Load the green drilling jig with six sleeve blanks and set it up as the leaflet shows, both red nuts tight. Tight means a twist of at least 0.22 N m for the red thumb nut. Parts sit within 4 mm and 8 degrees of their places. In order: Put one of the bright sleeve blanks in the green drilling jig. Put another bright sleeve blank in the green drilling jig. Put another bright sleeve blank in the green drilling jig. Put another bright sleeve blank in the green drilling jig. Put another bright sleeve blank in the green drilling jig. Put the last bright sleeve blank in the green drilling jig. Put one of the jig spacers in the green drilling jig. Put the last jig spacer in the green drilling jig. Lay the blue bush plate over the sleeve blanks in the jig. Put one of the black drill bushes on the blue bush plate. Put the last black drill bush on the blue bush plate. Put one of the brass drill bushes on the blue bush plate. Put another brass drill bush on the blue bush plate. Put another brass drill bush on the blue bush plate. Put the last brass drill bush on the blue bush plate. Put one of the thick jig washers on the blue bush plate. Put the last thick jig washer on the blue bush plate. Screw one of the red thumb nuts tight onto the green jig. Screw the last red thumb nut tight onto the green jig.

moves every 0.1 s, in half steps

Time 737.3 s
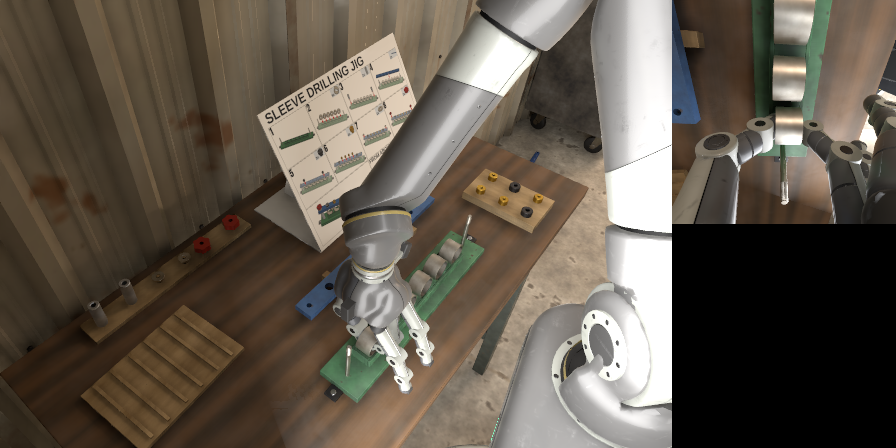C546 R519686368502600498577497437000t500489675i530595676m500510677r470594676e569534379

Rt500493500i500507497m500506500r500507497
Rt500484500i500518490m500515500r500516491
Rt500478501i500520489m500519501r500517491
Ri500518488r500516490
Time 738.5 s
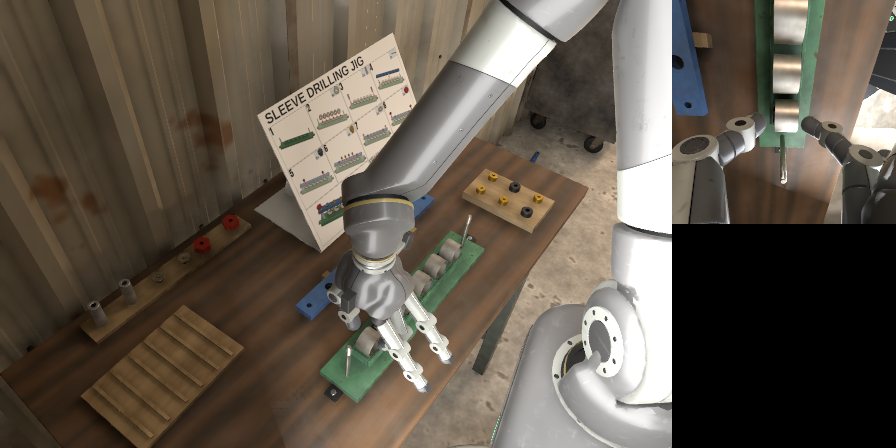C546 R518679368502600498576497436039t500467676i530624657m500530678r470621661e574530375

R443458518498518501500
R417470524498524501500
R403482528499528503500
R398490528499530503500r500503497
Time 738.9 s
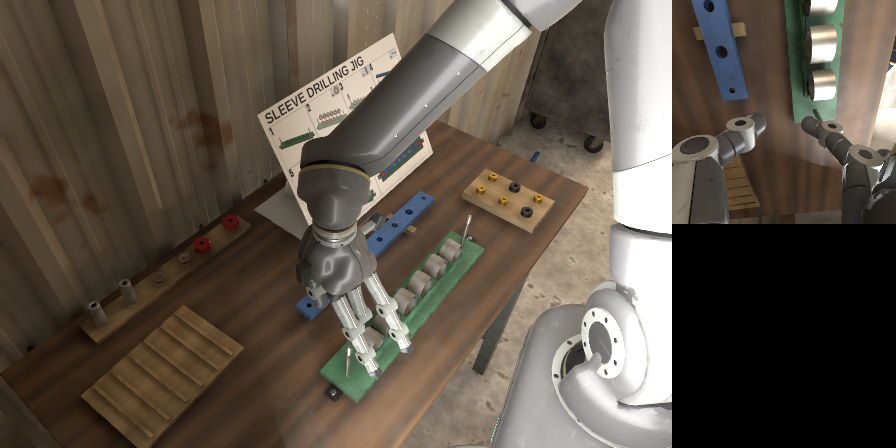C546 R501672372500600497564498423040t500467676i530625657m500530678r470620661e570532376

R399494526499530503500
R399496526500530504500e444536527
R400498527500530504500r500503497
R400498527500528504500r500506494
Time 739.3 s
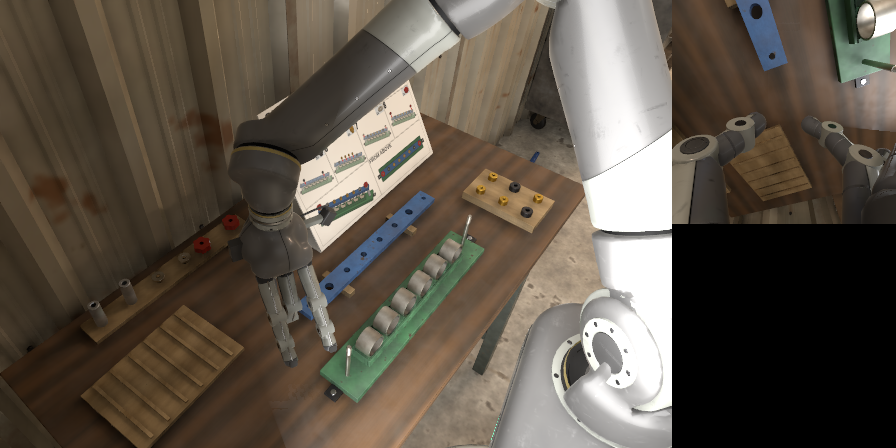C546 R479671378498600496544498410040t500467676i530625657m500530678r470618663e557540382

R397498527502528503500
R398498524502530503500
R399500526502530503500
R400500527502530503500
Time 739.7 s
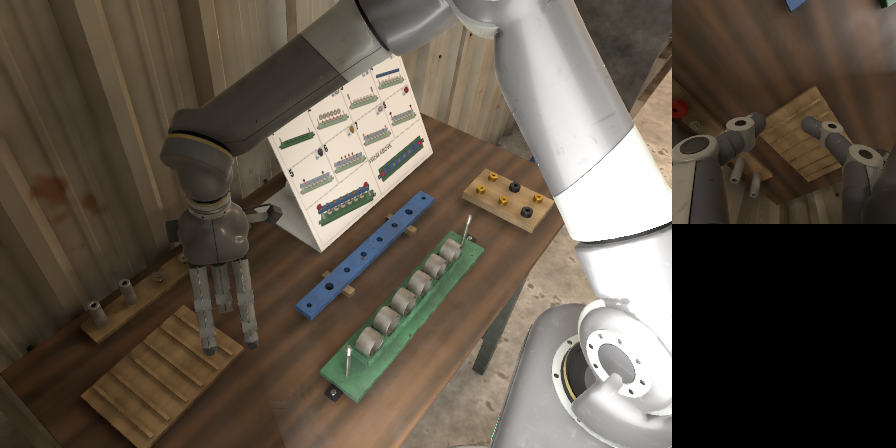C546 R455671383496600497523498403040t500467676i530625657m500530678r470619662e542549383

R399498526503530505500
R398498524503530505500
R399500526502530503500
R399504526502528503500e433564486
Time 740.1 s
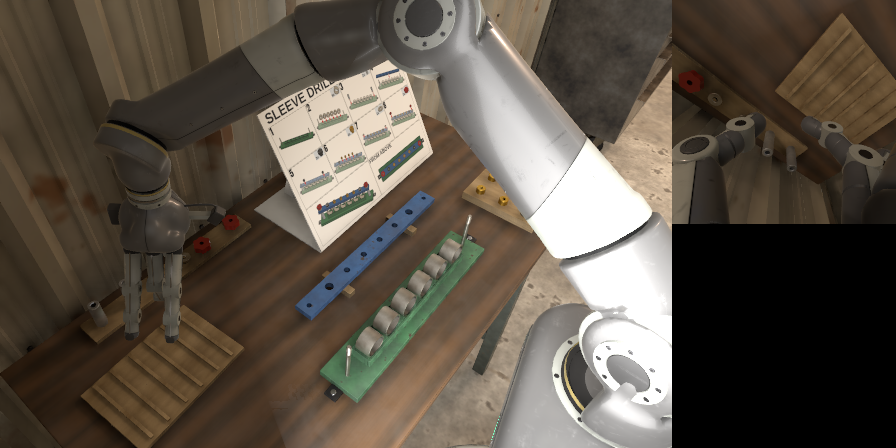C546 R433671389494600499499499400040t500467676i530625657m500530678r470619662e526561380

R402508524503528505500
R411514523503526505500
R436522517502518503500
R464528510502510503500
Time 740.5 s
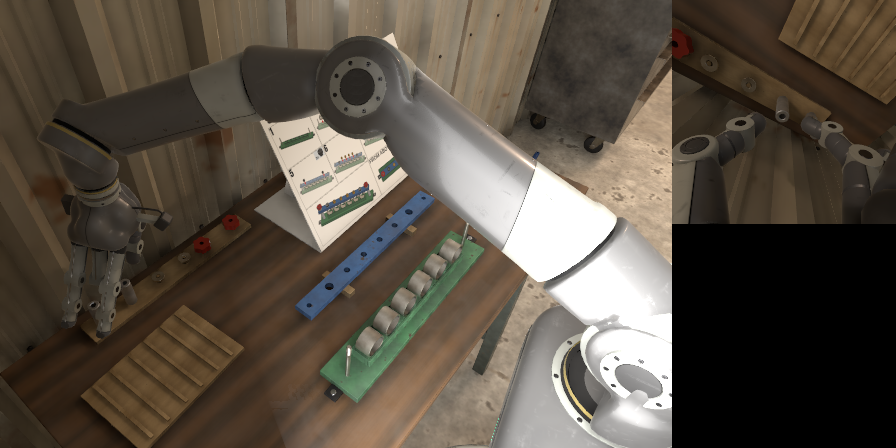C546 R414674393493600501480499402040t500467676i530625657m500530678r470619662e512576375

R485518507
hold
R500500500
hold
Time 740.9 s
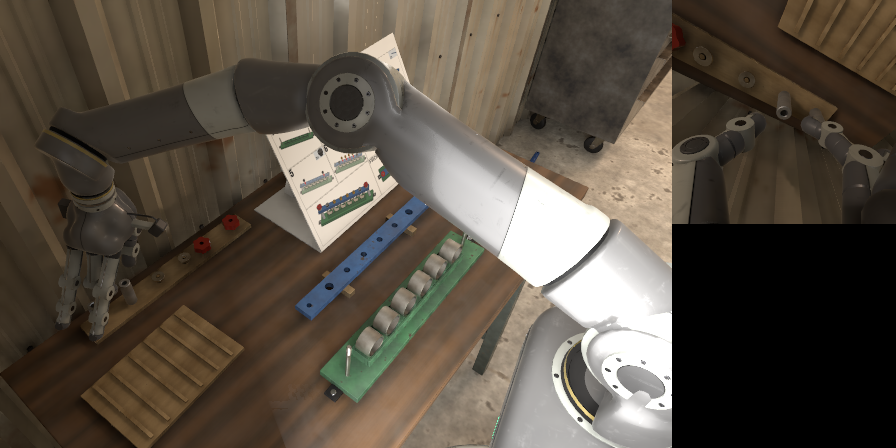C546 R412677393491600502479500402040t500467676i530625657m500530678r470619662e510579374

R500502500t500504500m500496500
R502512499t500503500i500499501m500495499r500505495
R503524498t500510498i500495505m500485496r500503498
R502530499t500501500i500500501m500498500r500506495
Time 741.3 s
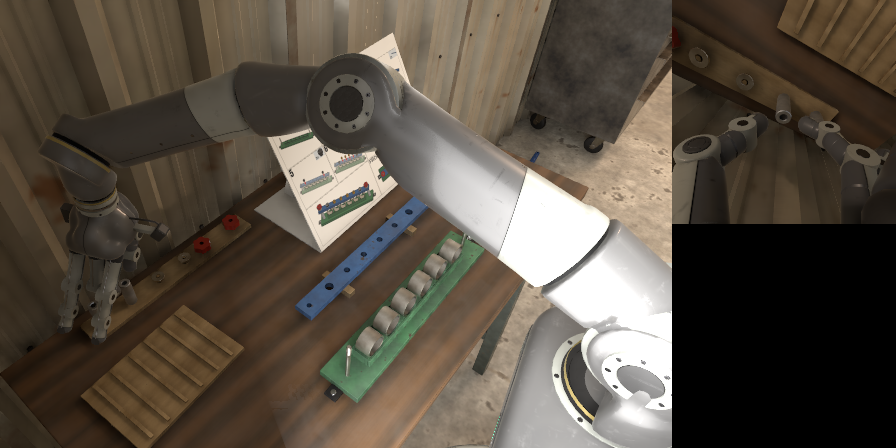C546 R412679393491600502479500402031t500471676i530624658m500525677r470619662e510580375

R500530500t500509498i500497503m500488497r500503497
R501518497t500499501i500502498m500505502r500504496
Rr500502498
R500498500
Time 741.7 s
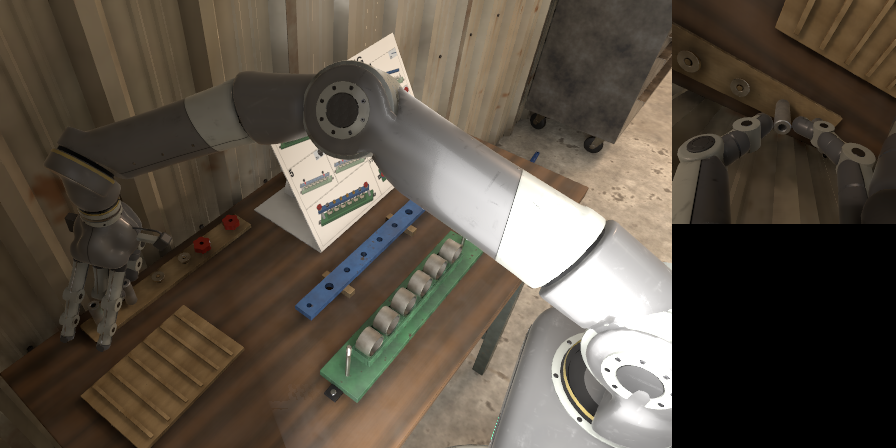C546 R412684393491600502479500402024t500474675i530622659m500522677r470624658e510581375

Ri500503497
Rt500504500m500496500
Rt500505500
Ri500503497
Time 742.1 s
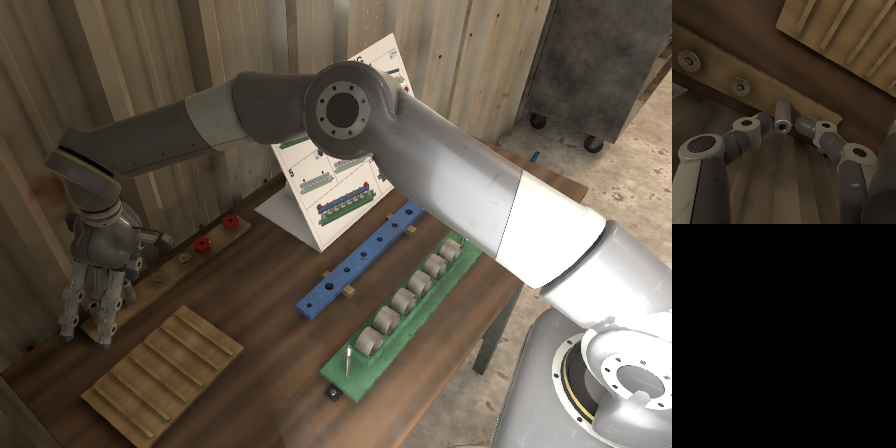C546 R412684393491600502479500402023t500475676i530622660m500522678r470625657e510582375

Rt500505500m500496500
Rt500505500m500496500
Rt500502499i500503497m500497499r500499501
Rt500509497i500501499m500486495r500495504
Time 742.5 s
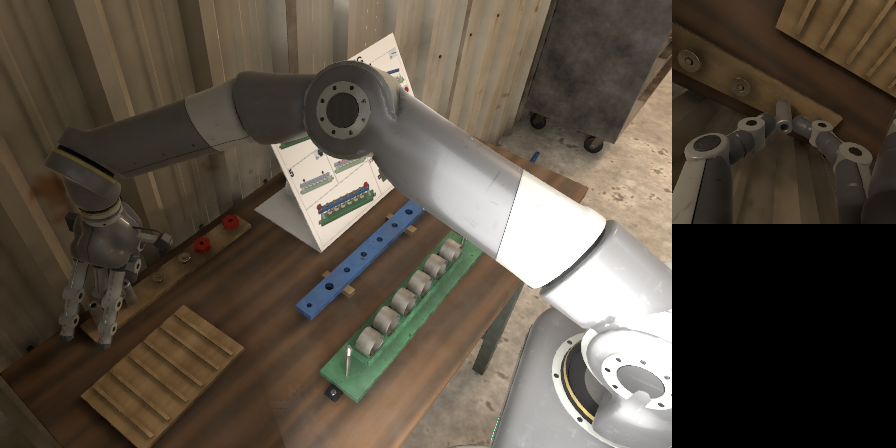C546 R412684393491600502479500402016t500479676i530621660m500519678r470625657e510581375

Rt500516493i500497502m500475489r500493506
R500498500t500518492i500494505m500473487r500493506
R500488500t500518492i500493506m500474488r500492506
R500478500t500517493i500495504m500476489r500492506
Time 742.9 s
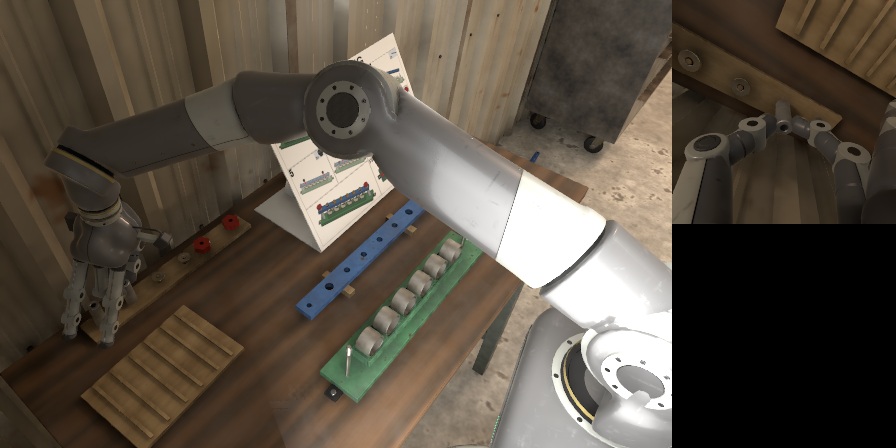C546 R412683393491600502479500402012t500481675i530614666m500517677r470617663e510581375

R502474499t500516494i500495503r500492506
R504474500m500477490r500492505
R516468504500506500500t500515494i500496502r500492505
R535460507500512500500i500494503r500492505
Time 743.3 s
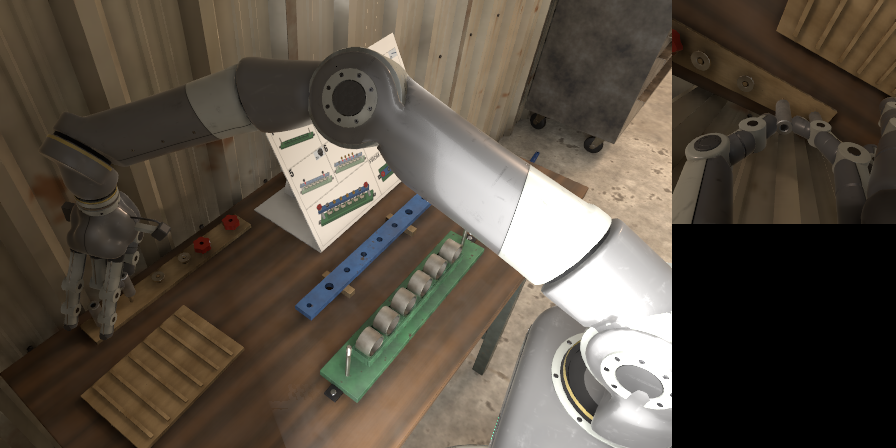C546 R413677393491600502477500403012t500481675i530608670m500517677r470607670e512576375

R566462512500522500500t500514494i500493504m500478490r500492505
R590470518499530498500t500514495i500493504m500479491e567426523
R604476522499534498500i500493504r500497502e573428521
R606480521499536498500i500495502r500499500
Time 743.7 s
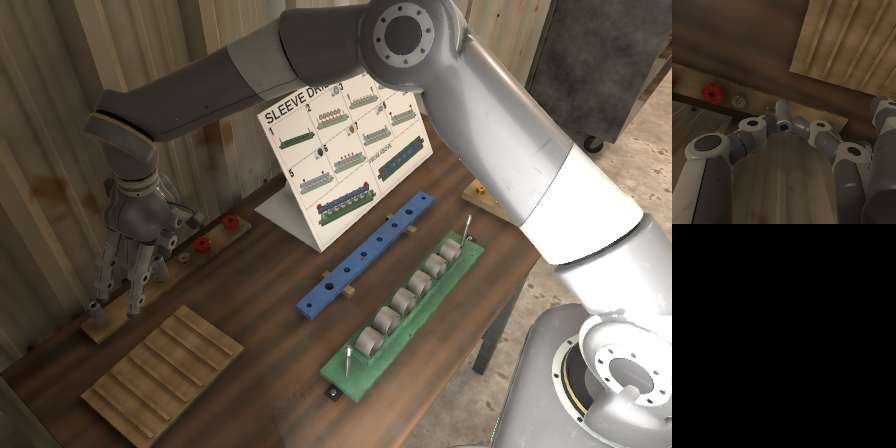C546 R431670397491600504457500410012t500481675i530600674m500517677r470600675e526560379

R606484521499536498500t500513495
R606484521499536498500i500498501m500480492
R605484523499536498500i500497501m500481492r500498501
R605484523499536498500t500512495r500497501
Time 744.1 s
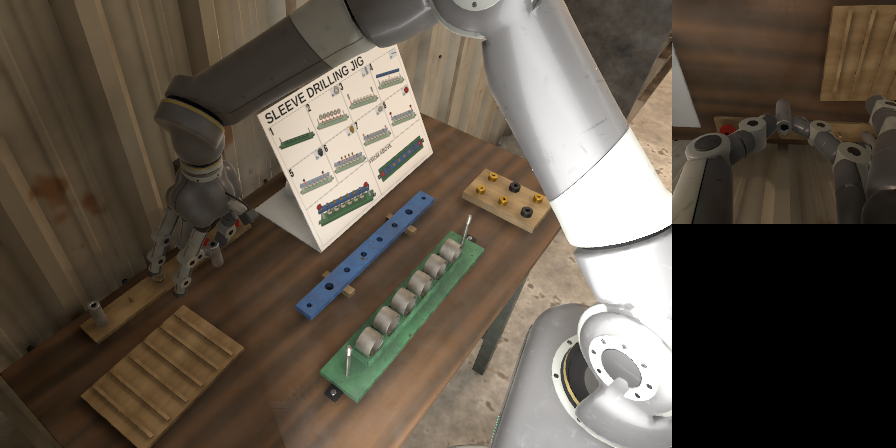C546 R455666403493600506433500426013t500481675i530597676m500517677r470599675e542545379

R606486521499536498500
R606486521499536498500m500482492r500497501
R604486522499536498500
R604486522499536498500
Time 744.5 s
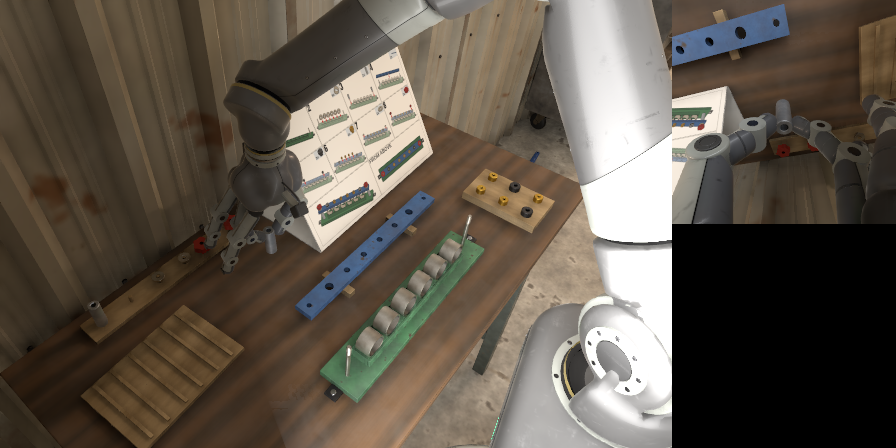C546 R479663408495600508415500447013t500481675i530594676m500517677r470596676e555534374

R604486522499534498500
R607484522499534498500e555470474
R607486522499536498500
R604486522499536498500
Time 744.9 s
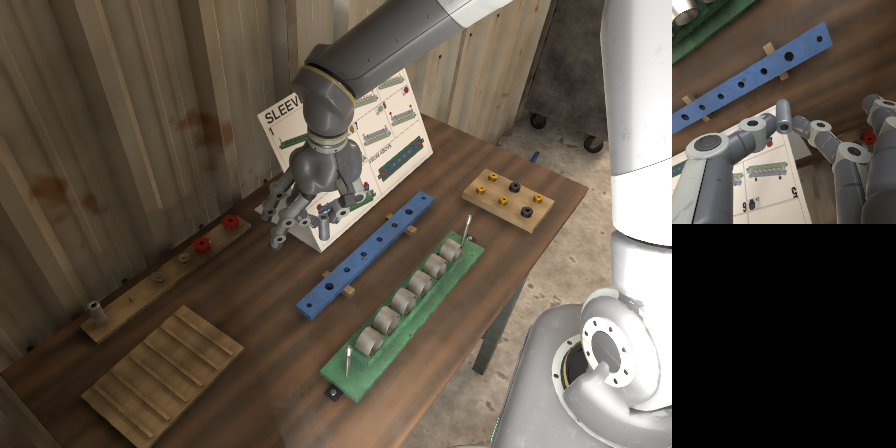C546 R502660413497600509404499473013t500481675i530594676m500517677r470595676e568527367

R604486522499536498500
R604486522499536498500
R604486522499536498500
R604486522499536498500
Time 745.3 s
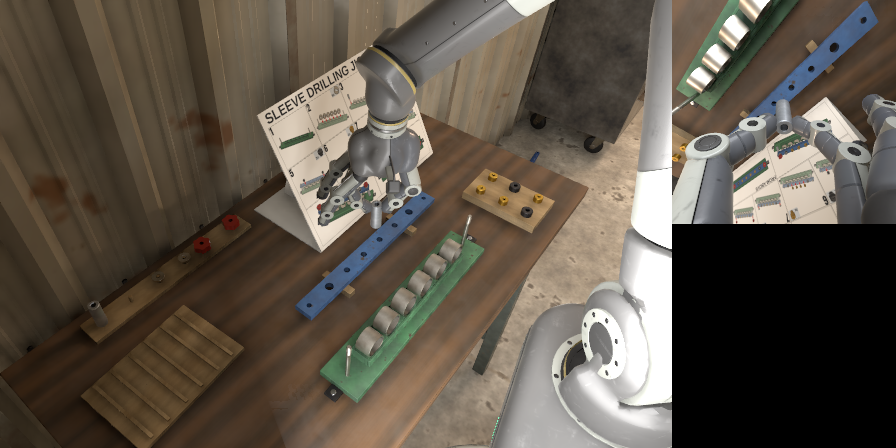C546 R526657419500600509400500501013t500481675i530594676m500517677r470595676e576522360

R604486522499536498500
R606488521499536498500
R607490522499536498500
R604492522499534498500
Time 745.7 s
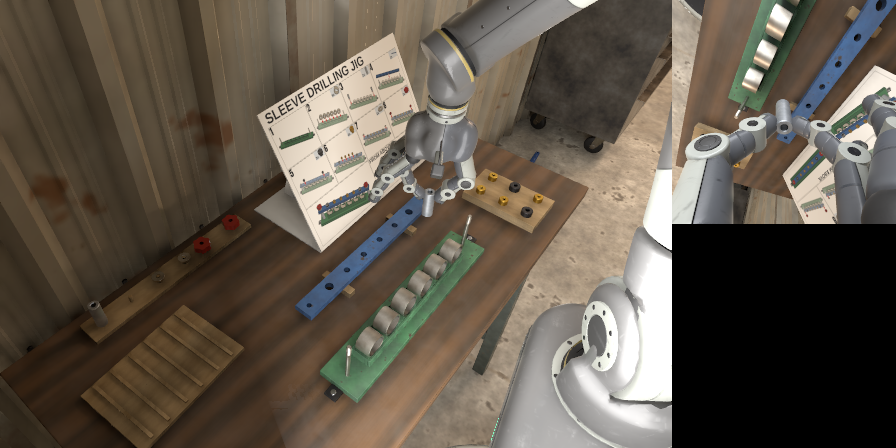C546 R550655424502600508404500529013t500481675i530594676m500517677r470595676e582519354

R597498521500532500500
R586506519502530499500
R557520513501520497500
R526530505499508498500
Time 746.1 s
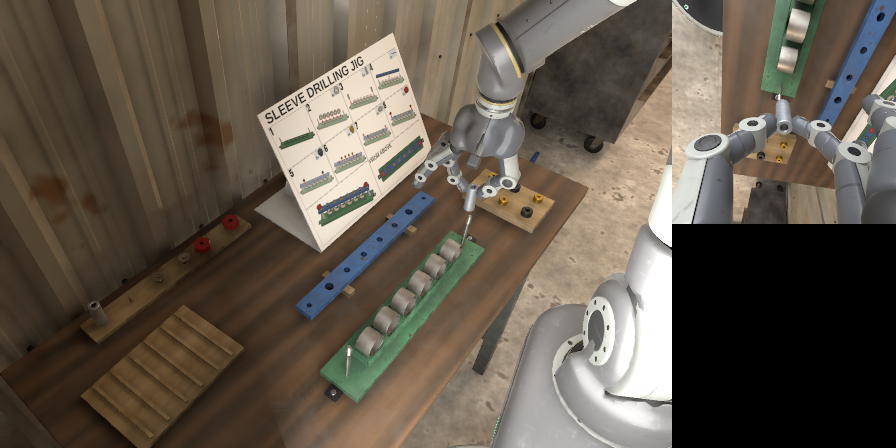C546 R568656428504600507412500548013t500481675i530594676m500517677r470595676e586519355

R508522502
R502506499502502499500
hold
hold
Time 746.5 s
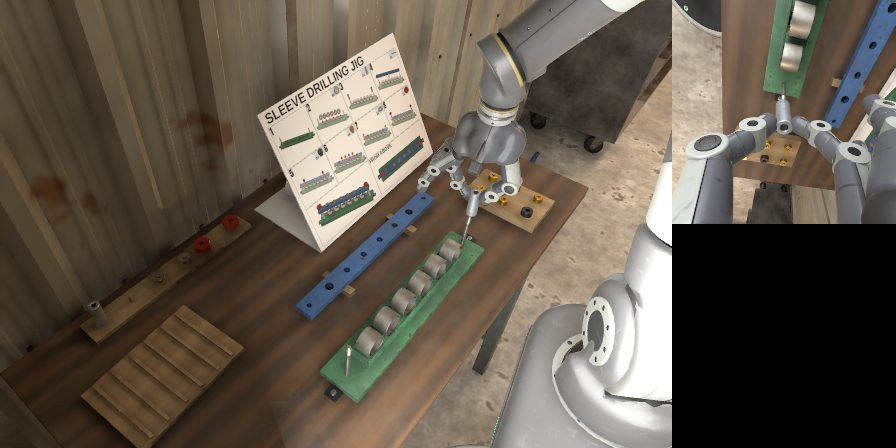C546 R569659428504600508413500550013t500481675i530594676m500517677r470595676e586520357

R500502500501500502500
R502504499503500505500
R501504497503500505500
R502502499502500503500
